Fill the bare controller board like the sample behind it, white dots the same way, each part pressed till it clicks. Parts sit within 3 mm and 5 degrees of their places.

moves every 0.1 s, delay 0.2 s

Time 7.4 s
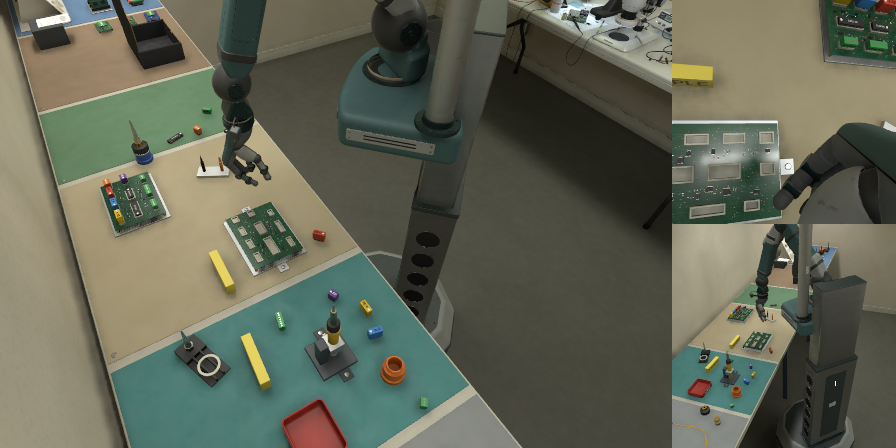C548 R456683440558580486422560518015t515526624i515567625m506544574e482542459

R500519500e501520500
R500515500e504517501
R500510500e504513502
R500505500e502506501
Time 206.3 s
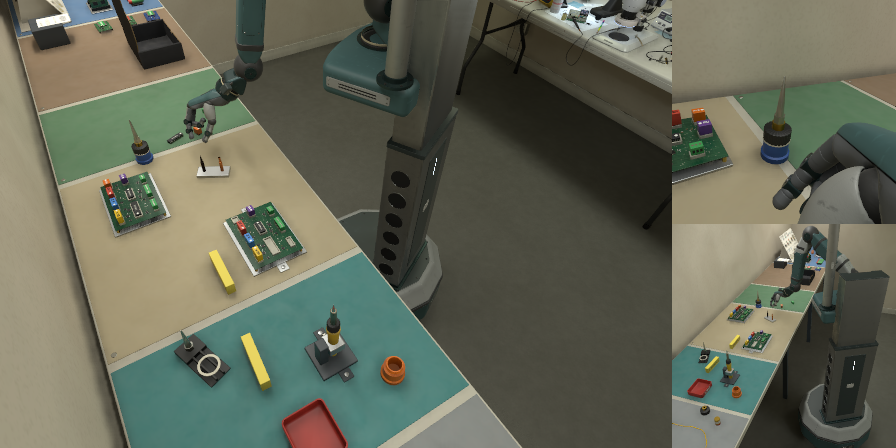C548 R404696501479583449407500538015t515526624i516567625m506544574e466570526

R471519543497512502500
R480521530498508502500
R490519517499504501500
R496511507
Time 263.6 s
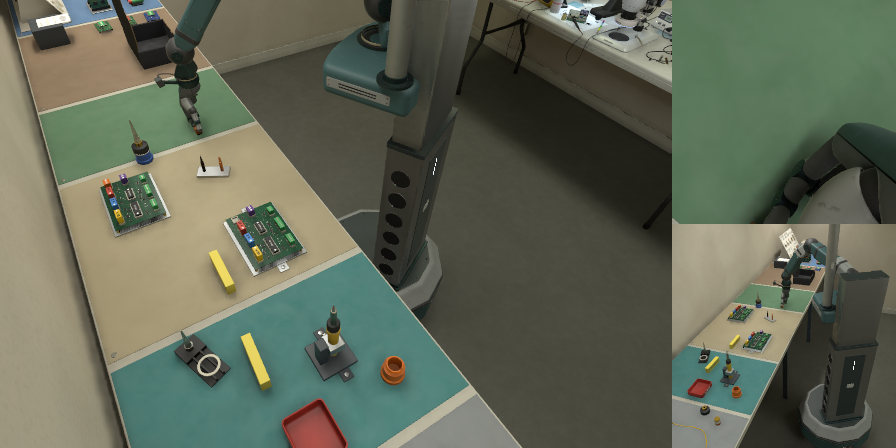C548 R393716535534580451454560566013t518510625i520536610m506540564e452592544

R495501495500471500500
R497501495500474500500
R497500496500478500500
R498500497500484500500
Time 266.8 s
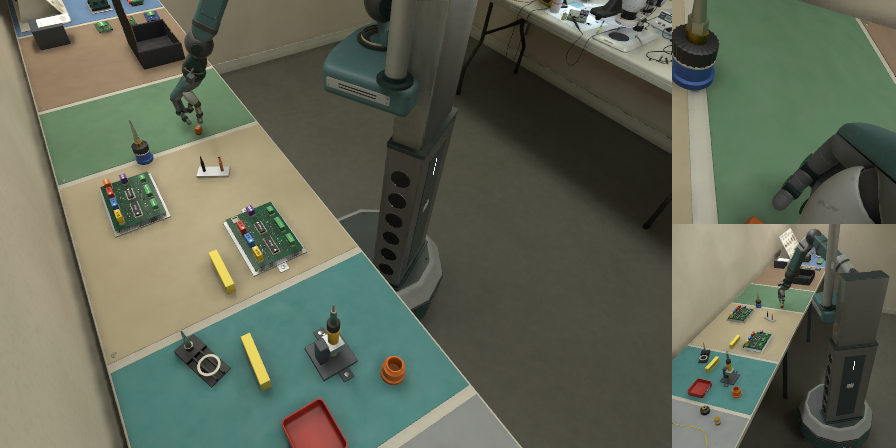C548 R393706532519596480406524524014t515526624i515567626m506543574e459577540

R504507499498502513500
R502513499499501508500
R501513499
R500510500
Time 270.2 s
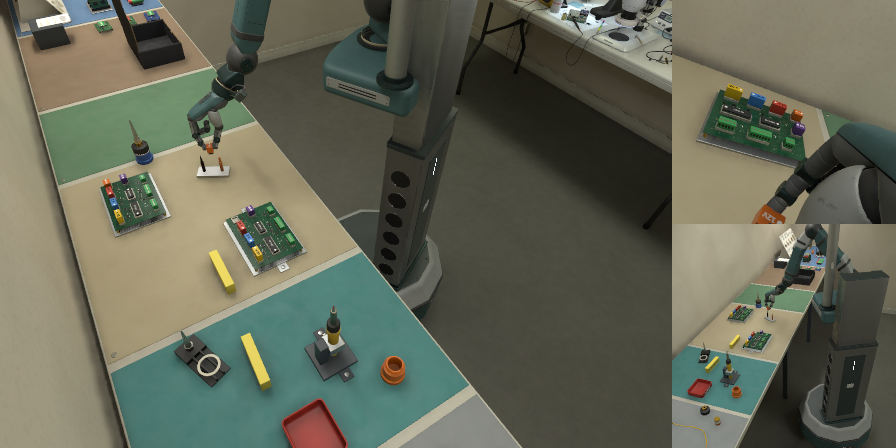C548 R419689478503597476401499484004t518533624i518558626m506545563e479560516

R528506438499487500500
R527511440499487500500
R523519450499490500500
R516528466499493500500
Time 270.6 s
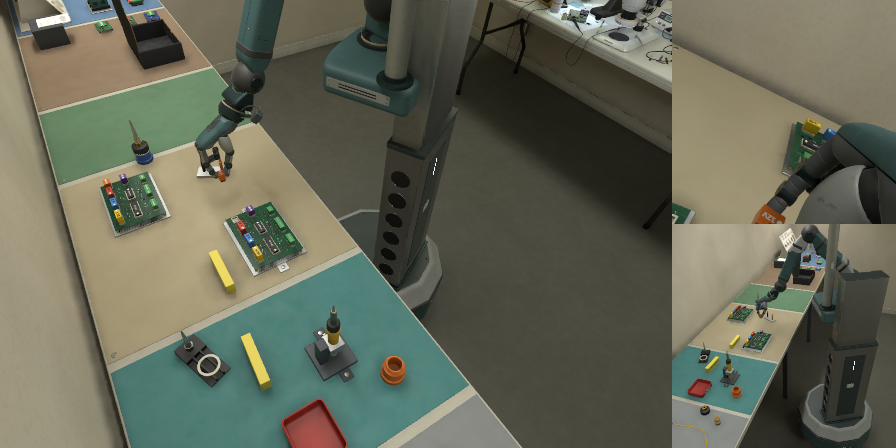C548 R430690452509597477407500464004t518533624i518558626m506545563e484562504

R509530482
R504524492
R501515498
hold
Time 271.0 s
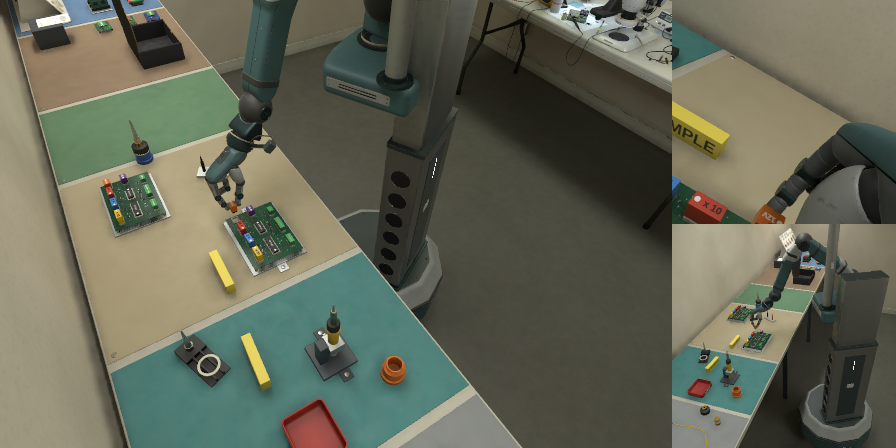C548 R437701437511597478411500454004t518533624i518558626m506545563e483572493

hold
hold
R499501500501499501500
R498501500502497501500
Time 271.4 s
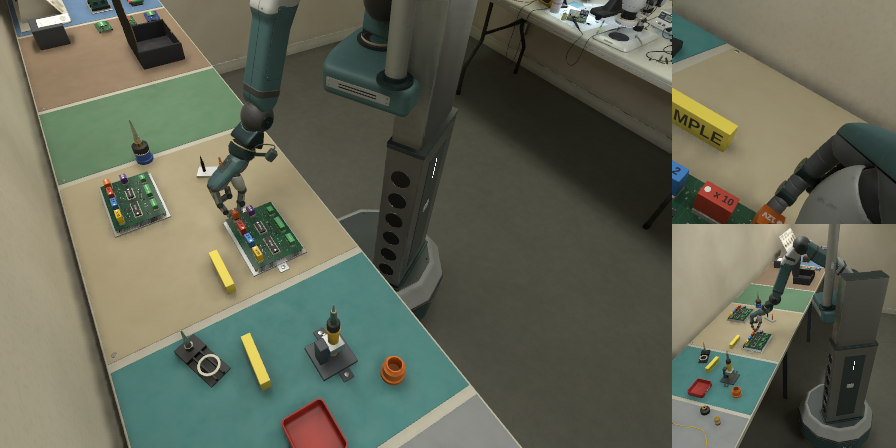C548 R437704436511597478411500454004t518533624i518558626m506545563e482575491

R498501500
R499501500
R500503501500500500500
R500504501
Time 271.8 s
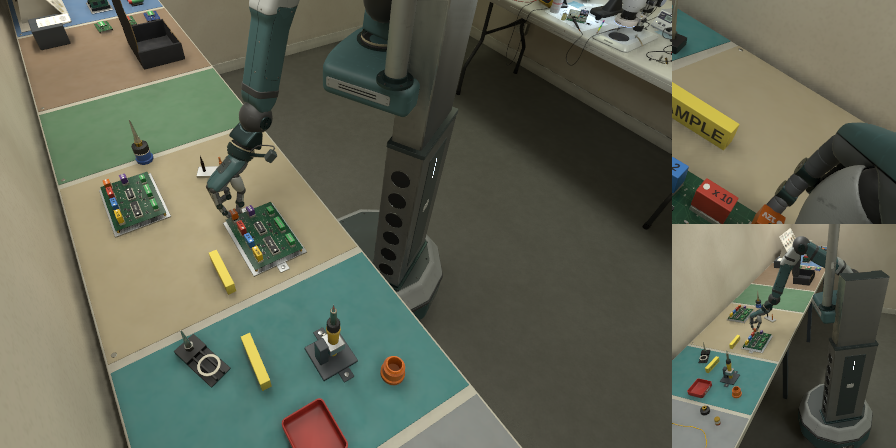C548 R437705436511597480412500452004t518533624i518558626m506545563e482575491

R500505500
R500505500
R500504500
R500503500
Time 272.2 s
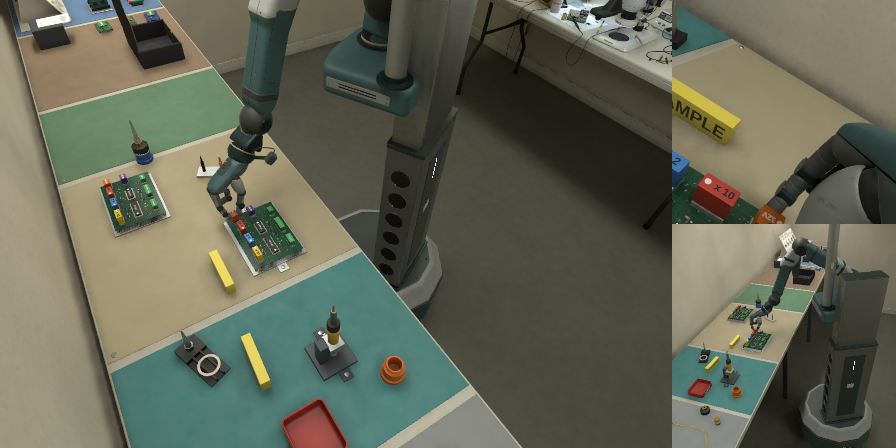C548 R437707437511597480412500452004t518533624i518557626m506545563e481576491

R500503500
hold
hold
R499508500t504532486i503471485
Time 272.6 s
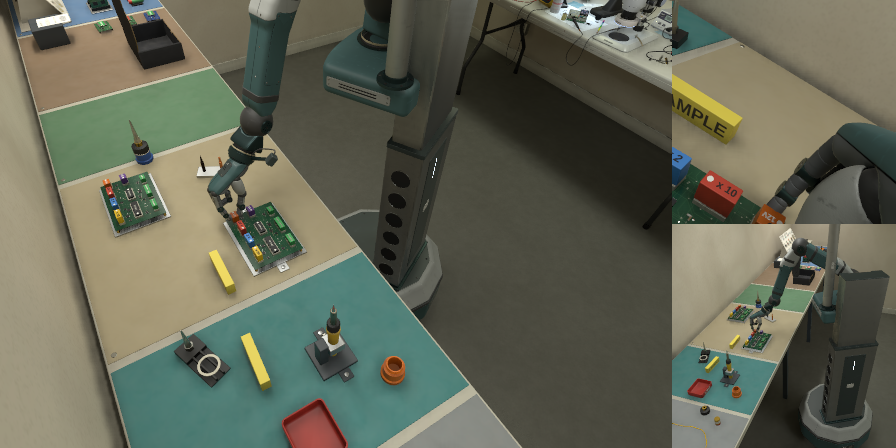C548 R437707436511597480412500452004t518533624i518557625m506545563e481577490

R499513500t505541477i506462476
R500517501t503541478i506461475
R499520501i507461475m500500499
R499520501
R499518501
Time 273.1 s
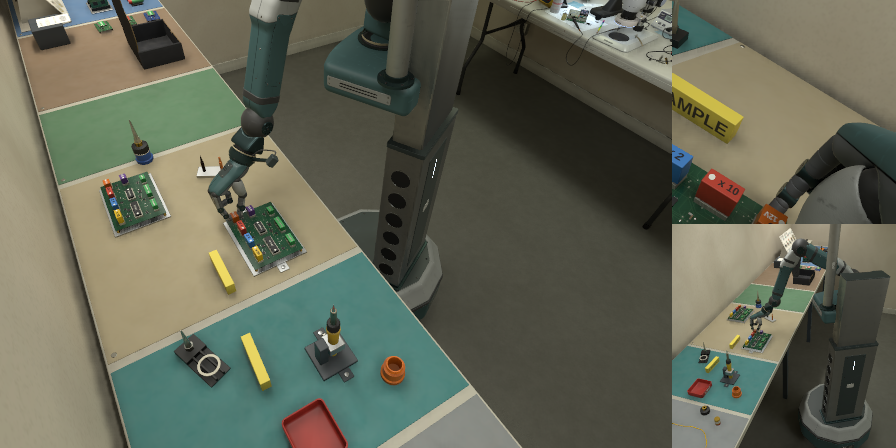C548 R437708436510597479412499452003t517533624i517556625m506545563e480578490

R499509501
R499500501
R499499501
hold
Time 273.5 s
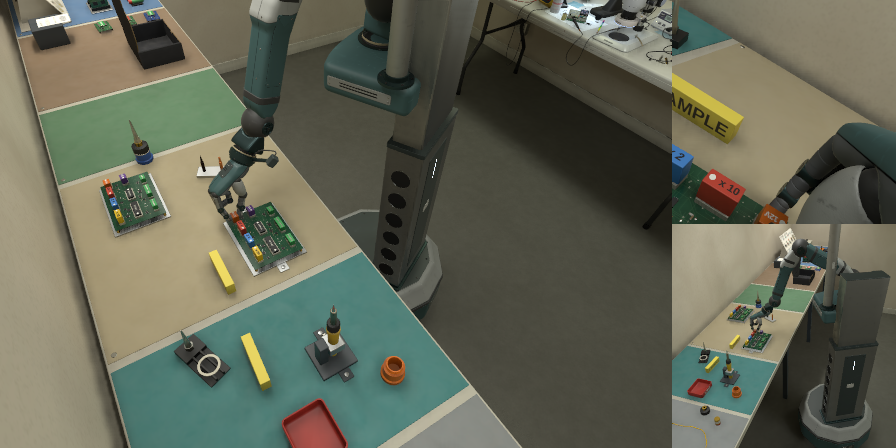C548 R437708436510597479412499452003t517533624i517556625m506545563e480578490

hold
Rt503532486i506469483
Rt501512497i502489496
Rt500499500i500501500
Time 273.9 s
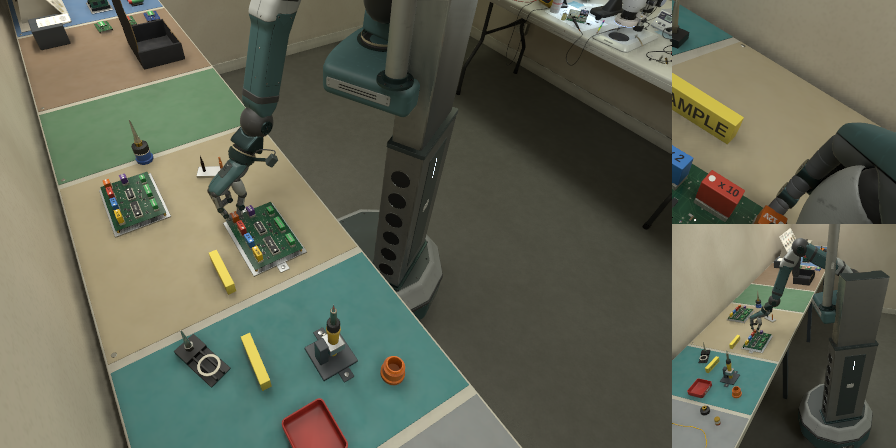C548 R437708436511597480412500452003t516533624i517556625m506545563e481577490

Rt500497500i500503500
Rt500496499i499505500
Rt499485500i499518500m500499505
Rt499484500i499520500m500499504
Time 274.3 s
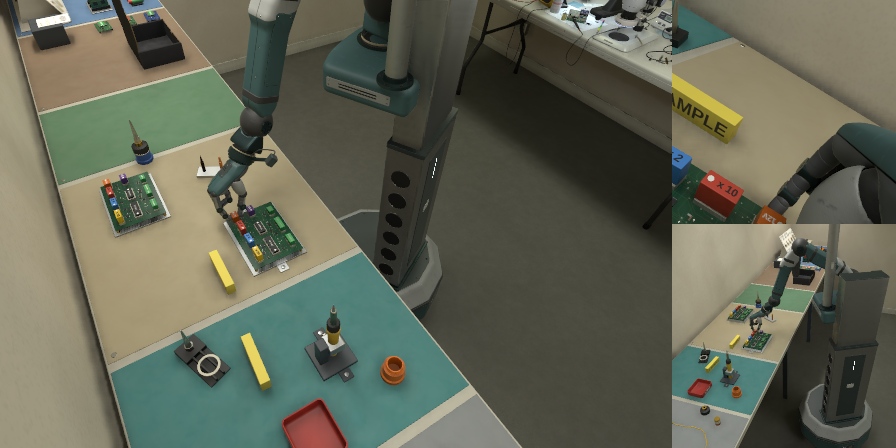C548 R437708436511597480412500452008t517529624i517559625m506545563e481577490

Rt499490500i499514500m500499508
Ri499505500m500500506
Rt499495500m500500506
Rt499494501
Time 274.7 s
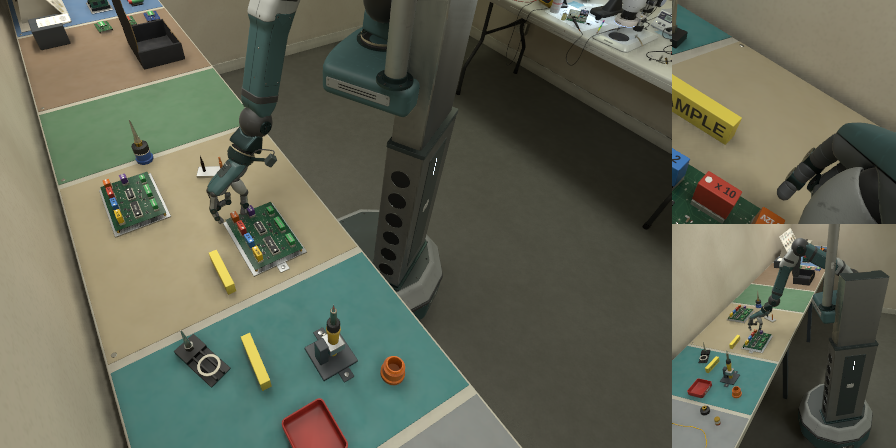C548 R436708436511597480412500452026t516519624i515578625m506543569e480577490

Rt499493501m500500502
R501499502
R501490502t498492500
R502478501
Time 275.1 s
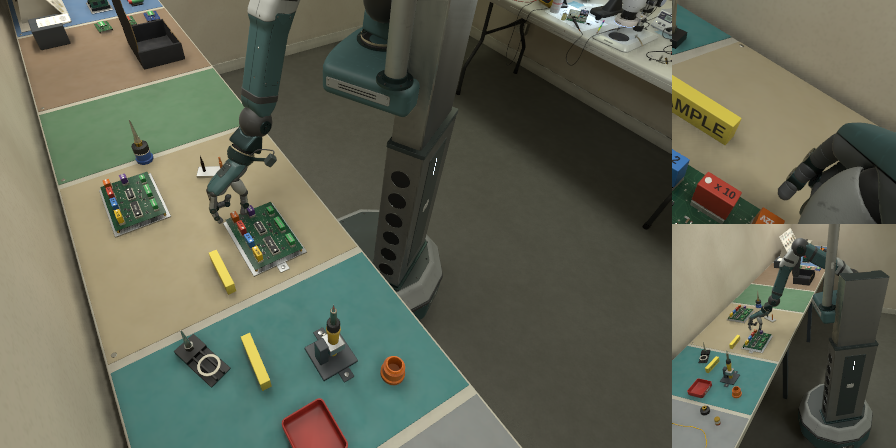C548 R436708436511597480412500452027t516519624i515578625m506543574e480577490

R502461501
R501446501t500500501
R501438502501500499500t501503500
R502435503503499498500t501504500
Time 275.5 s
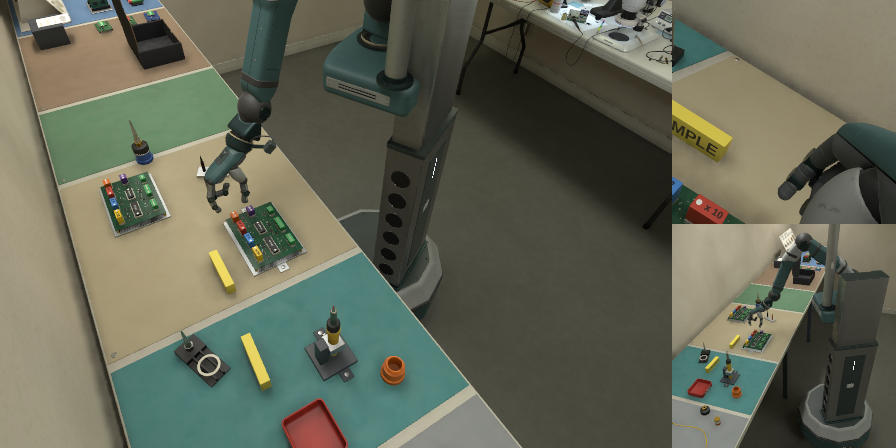C548 R437696437511597480412500452034t514512624i515578625m506543574e484570494

R503435507506498497500
R506441514509497495500
R512465526516494491500
R516494534521492487500
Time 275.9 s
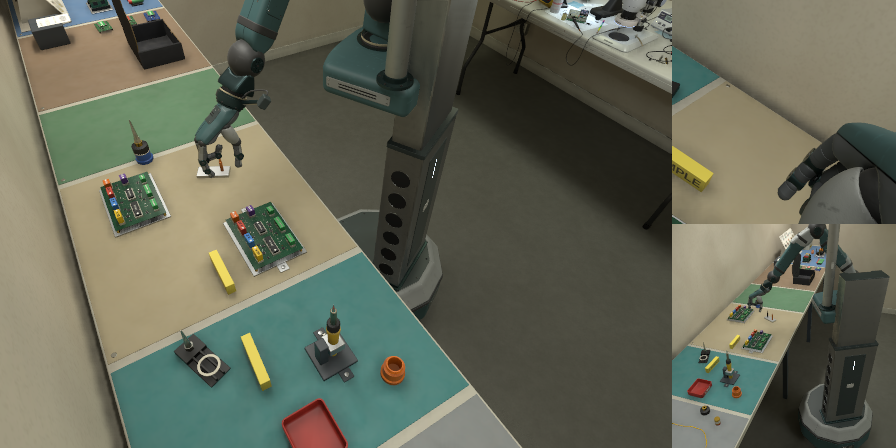C548 R438668439514598486413505451031t515515624i515578625m506543574e495553506

R512525528518493488500
R507544518511496491500
R503543509506498496500
R501530504
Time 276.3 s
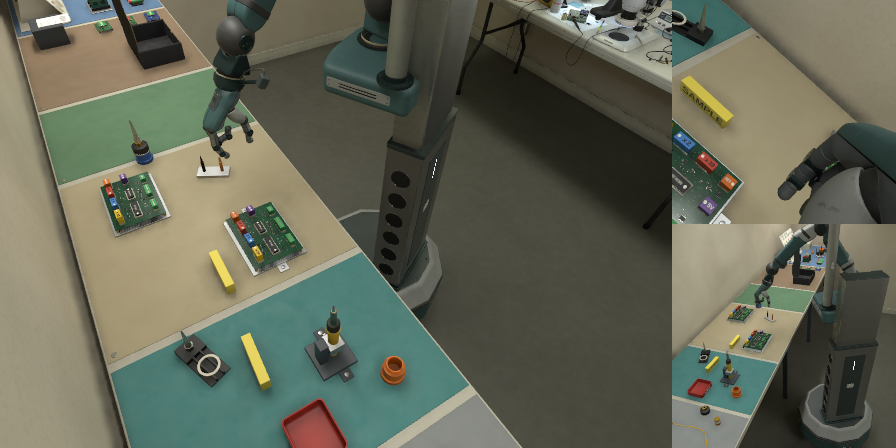C548 R444669452529595511421530447030t515515624i515578625m506543574e498550510

R501515502500500500500
hold
R500500500500500500500
hold
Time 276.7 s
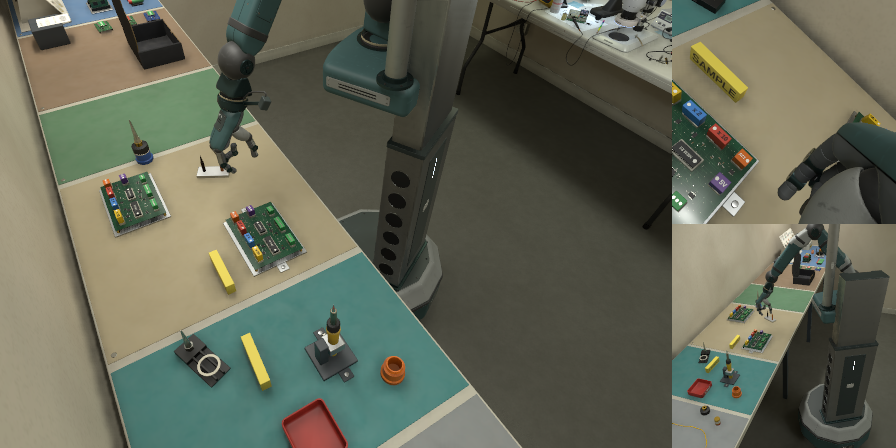C548 R445680454532594514422534448030t515515624i515578625m506543574e492556505

hold
hold
hold
hold
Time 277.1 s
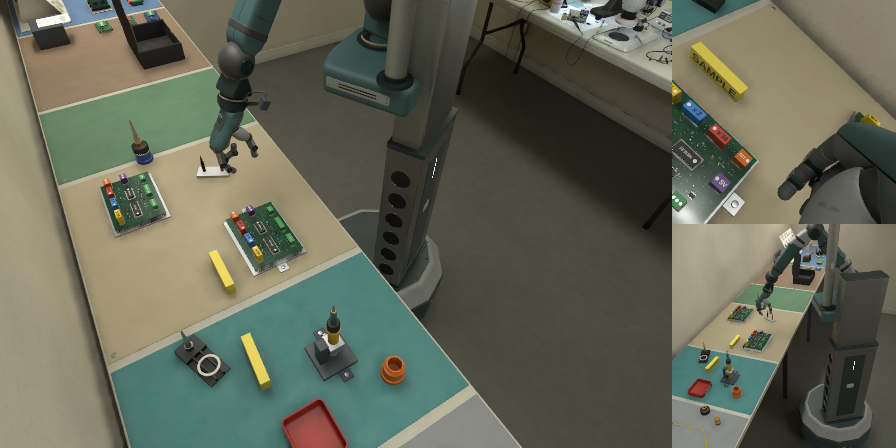C548 R445680454532594514422534447030t515515624i515578625m506543574e492556505

hold
hold
hold
hold
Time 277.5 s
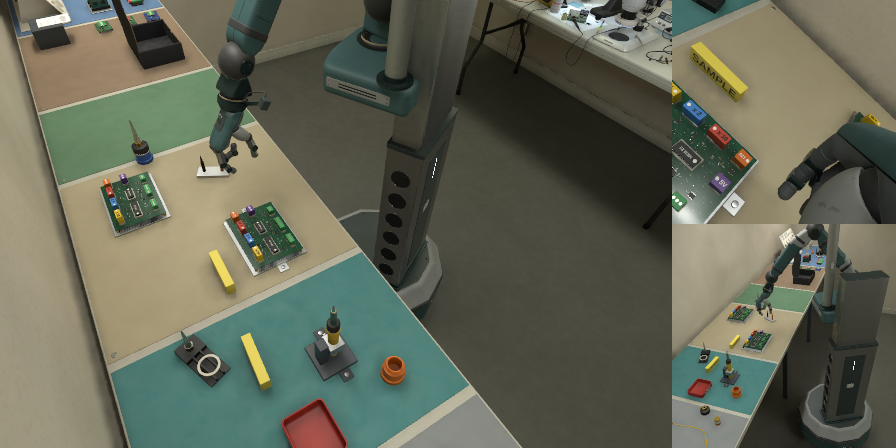C548 R445680454531594514422534447030t515515624i515578625m506543574e492556505

done
